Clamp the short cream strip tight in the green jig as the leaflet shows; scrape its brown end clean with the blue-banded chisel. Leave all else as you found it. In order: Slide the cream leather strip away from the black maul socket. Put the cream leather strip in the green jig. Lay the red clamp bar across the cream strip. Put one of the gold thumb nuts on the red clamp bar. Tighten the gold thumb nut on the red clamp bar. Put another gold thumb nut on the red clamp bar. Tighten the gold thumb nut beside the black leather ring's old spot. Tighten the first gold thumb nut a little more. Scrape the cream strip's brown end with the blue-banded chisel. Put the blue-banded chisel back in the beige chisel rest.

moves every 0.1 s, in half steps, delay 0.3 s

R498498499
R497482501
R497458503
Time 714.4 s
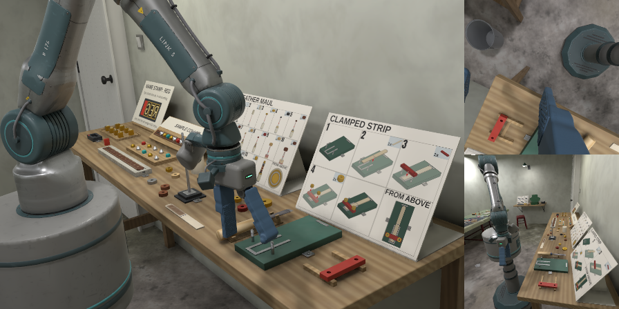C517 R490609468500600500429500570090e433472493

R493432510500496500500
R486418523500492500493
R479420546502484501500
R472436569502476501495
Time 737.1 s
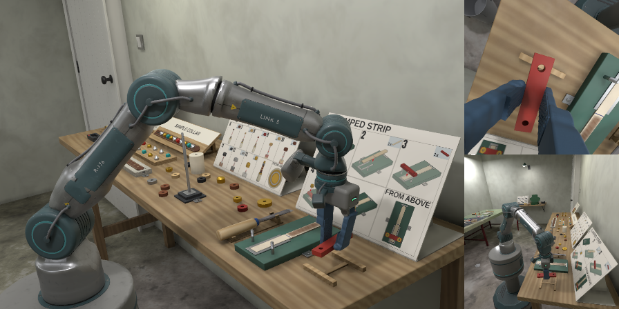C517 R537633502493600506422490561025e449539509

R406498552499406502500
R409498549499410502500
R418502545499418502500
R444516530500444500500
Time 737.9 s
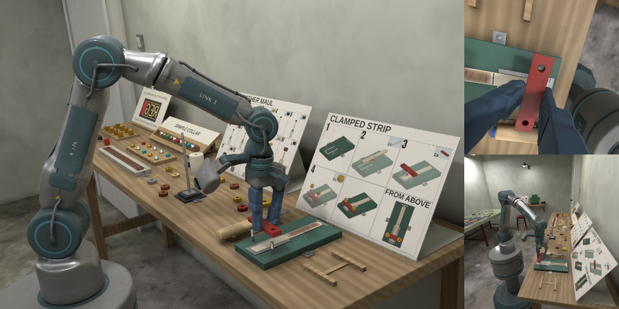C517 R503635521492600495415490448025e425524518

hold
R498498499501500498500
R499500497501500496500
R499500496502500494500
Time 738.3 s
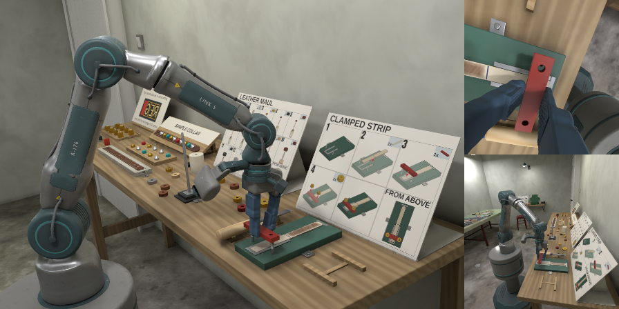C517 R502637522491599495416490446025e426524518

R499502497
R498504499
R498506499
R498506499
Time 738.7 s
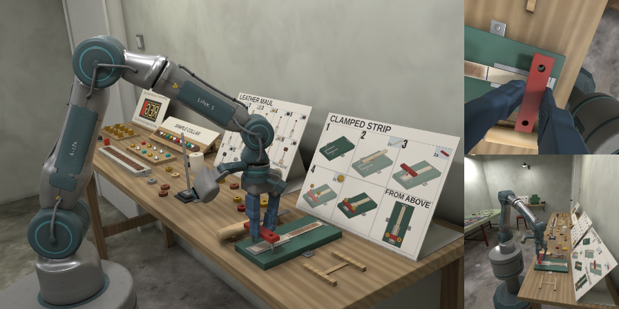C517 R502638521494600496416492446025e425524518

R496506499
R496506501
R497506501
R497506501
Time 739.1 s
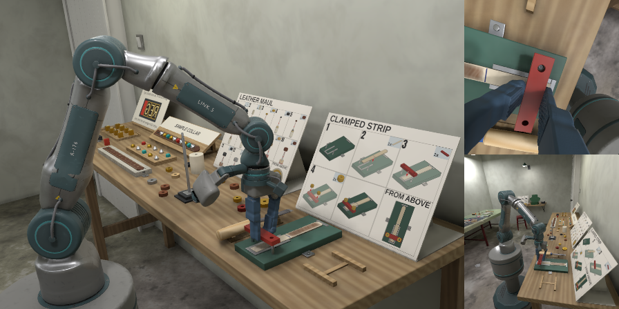C517 R502640521494600496416492446025e426524518

R498506499
R498506499
R498506499
R498506499
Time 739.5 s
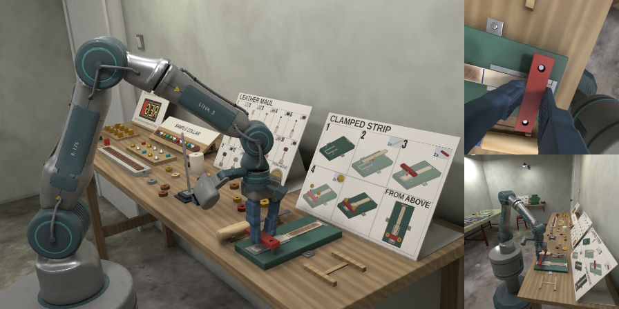C517 R502642521494600496416492446025e427525518

R498504499
R497504501
R497506501
R498506499
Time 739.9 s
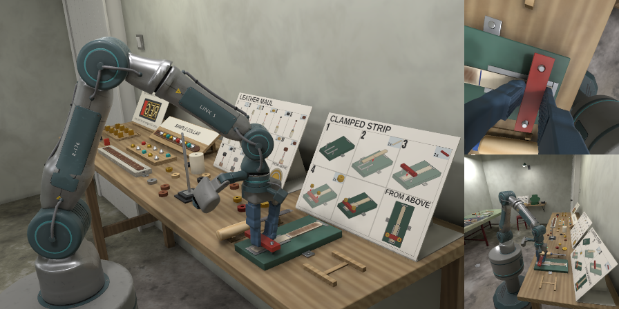C517 R502644521494600496416492446025e428525518

R498506499
R496506499
R496502501
hold
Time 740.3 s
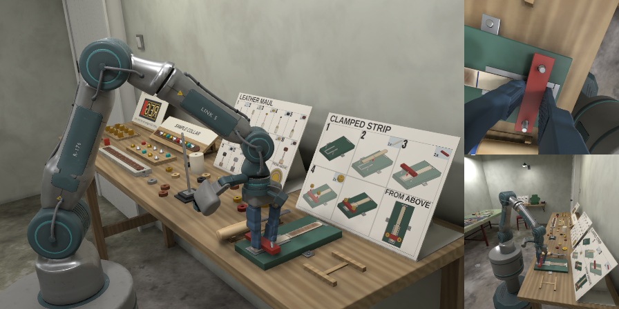C517 R502646521494600496416492446025e429526518

hold
R498496499
hold
hold
hold
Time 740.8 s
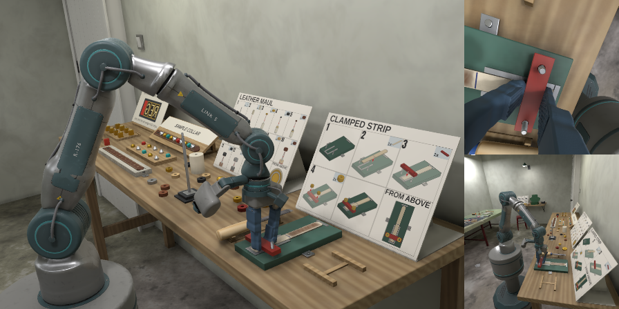C517 R503646521494600496416492446025e429526518

R497498501501500498511
hold
R497498501500500500500
hold
R498498499
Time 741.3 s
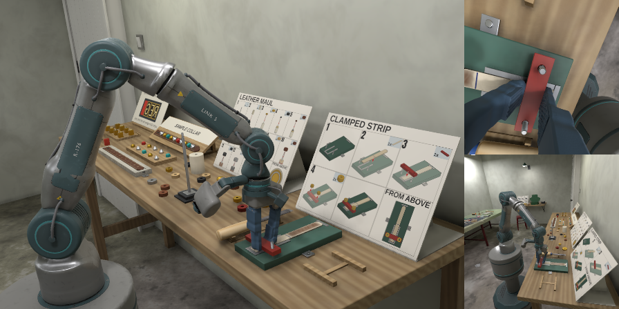C517 R502646521494600496416493446025e429526518

hold
hold
hold
hold
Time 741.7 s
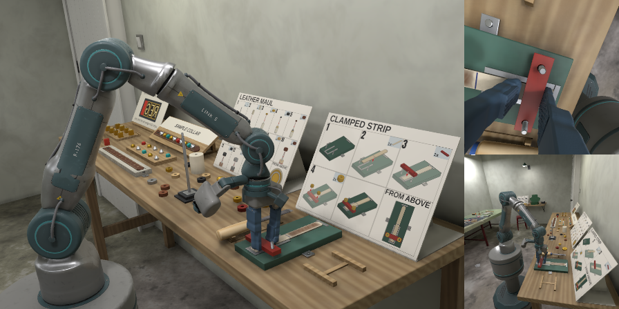C517 R502646521494600496416493446036e429526518

R496480499
R494456500
R488438519500502500500
R483434545500504500500
R481450574501504498500
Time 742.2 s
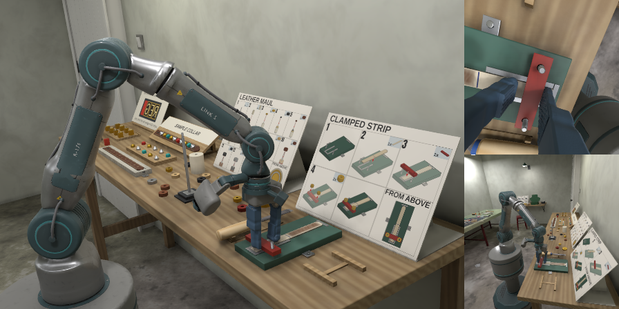C517 R502642521494600496416493446036e426525518

R480476594501506498500
R479494607503508499500
R478500608503508499500
R478498608503508497500
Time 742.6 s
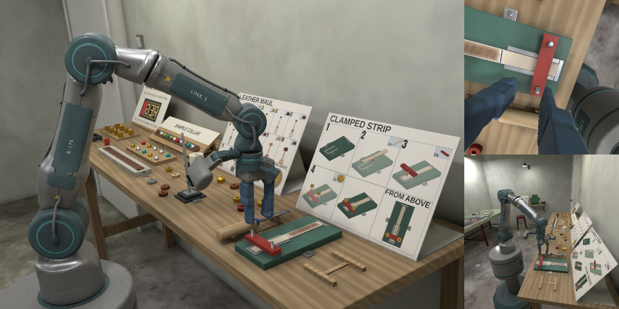C517 R498632538495600496414494450036e420522522

R478498608503508497500
R477498610505508497500
R479500611505506497500
R480500609503506499500
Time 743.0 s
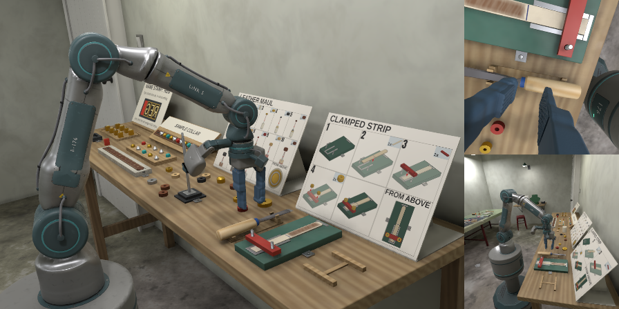C517 R494632562497600497411496455036e419522529

R480498609503508499500
R480498609505508497500
R478498608505508497503
R480510601503506497503
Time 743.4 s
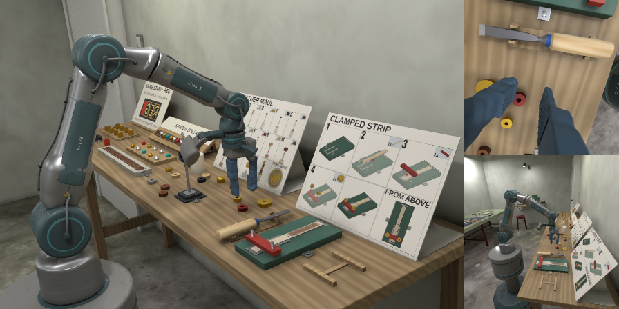C517 R490632582498600498409497459036e420524537

R484528589503506499503
R489540560
R495544528503502499500
R498530508
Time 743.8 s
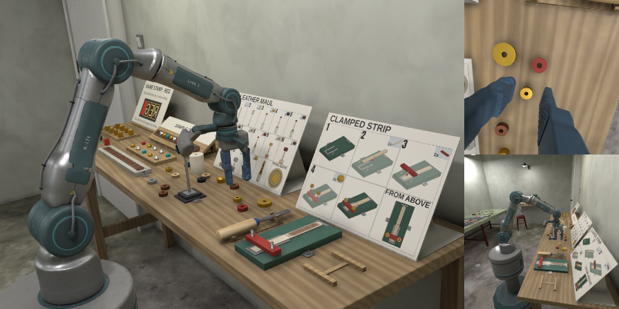C517 R486635604500600499407500464039e422528547

R498512499
hold
hold
R500498500
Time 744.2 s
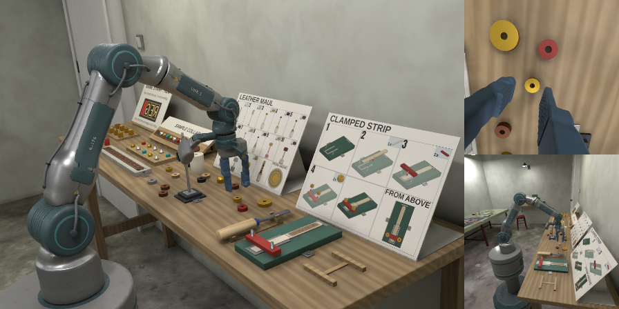C517 R485642608500600500406500465039e424530551

hold
hold
R501498498
hold
hold
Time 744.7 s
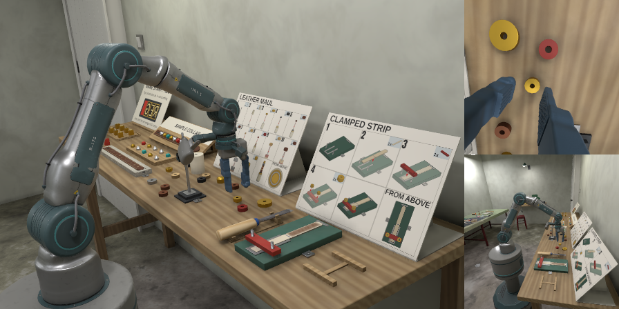C517 R485642608500600500406500465039e424530551

R500514500
R500530500
R498538499
R499534497
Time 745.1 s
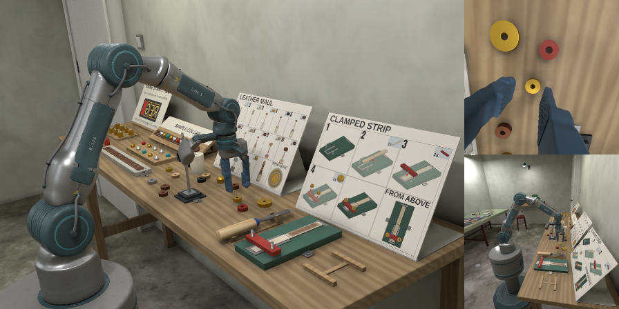C517 R485643608501600500406501465039e424531551

R499524497
R498516499500500500476
R498508499
hold
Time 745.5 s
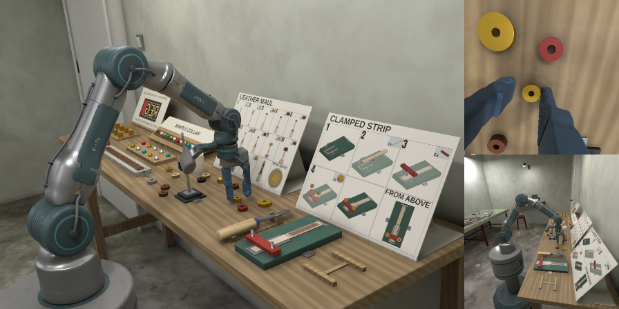C517 R486651608500600500406500465039e427533554

hold
R498494499
R498480499
R499460497
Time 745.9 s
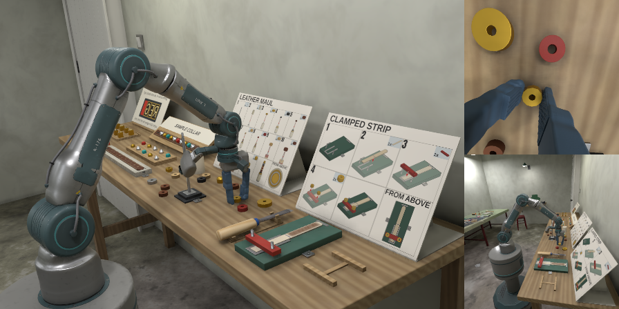C517 R485652608500600500406500465027e427533554

R501436492500498500500
R502420482500494500500
R506426454500482500500
R512444424500470500500
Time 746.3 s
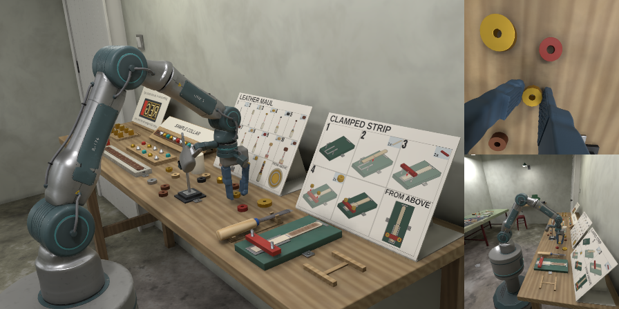C517 R486644607500600500407500464027e425531551

R513468406500464500500
R514486397498460499500
R517498394498460499500
R517500394498460499500
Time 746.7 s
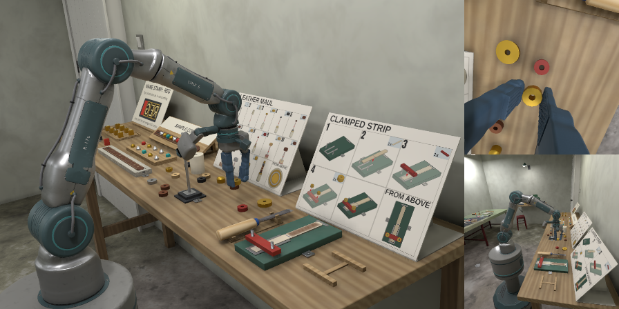C517 R488632593500600501415501447027e420525541

R515498394498460499500
R515496394498458499500
R515498394498458499500
R515500394496460499500
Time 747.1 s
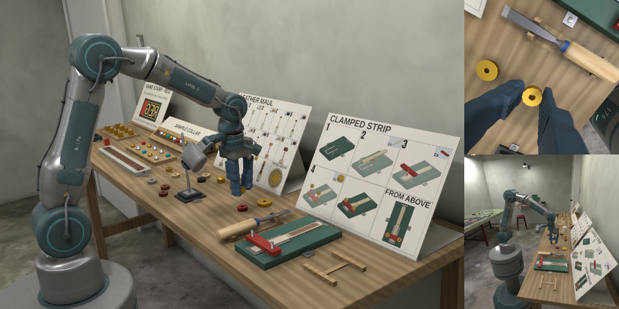C517 R492632571500600501435501424027e417522532

R517500394496460499500
R516498396498460499500
R515500400499462497500
R512504409499466497500
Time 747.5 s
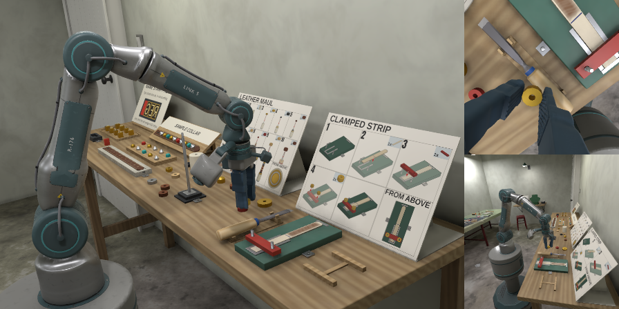C517 R496632548500600501462501407027e416521524

R509518440496476499500
R503530472496488499500
R501522492498496499500
hold
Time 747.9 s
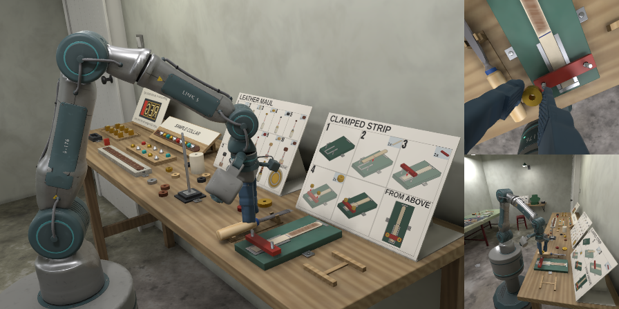C517 R499635529500600501487501401027e418521519

hold
hold
hold
R496498501
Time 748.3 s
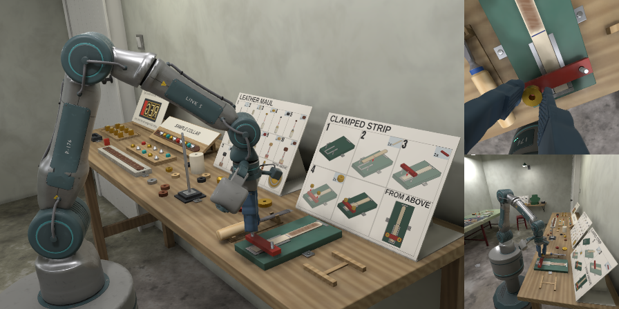C517 R499637529500600500487500401027e419522519

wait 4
R496498499
R495500496
R497502497
R498504499
